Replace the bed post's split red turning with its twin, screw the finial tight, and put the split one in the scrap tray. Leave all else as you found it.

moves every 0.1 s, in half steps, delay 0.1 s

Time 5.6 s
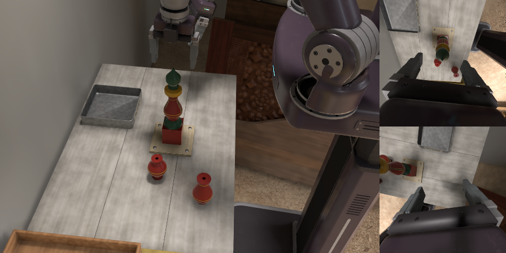C544 R504659514468594490472500596094e553543505 L496648463500600500598500478094e528537434

R502498498
hold
hold
R504498496
R505496494 L502498496
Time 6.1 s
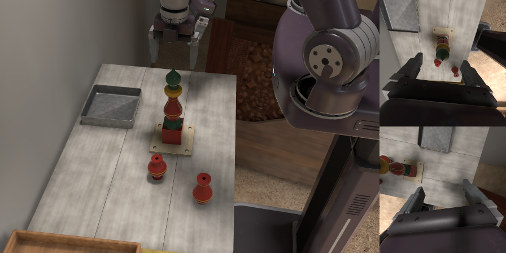C544 R504659514467594490472500596094e553543505 L496648464500600500598500478094e528537434

hold
hold
hold
L502504498500540500497
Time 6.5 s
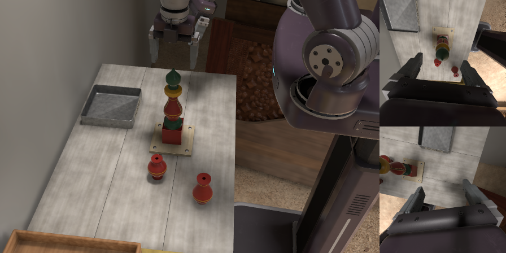C544 R505658514467594490472500596094e553543504 L496648463500600500598500478094e528537434

L502512496500582500494
L503516494500602500500
L501518494500602500495
L501522494500602500500
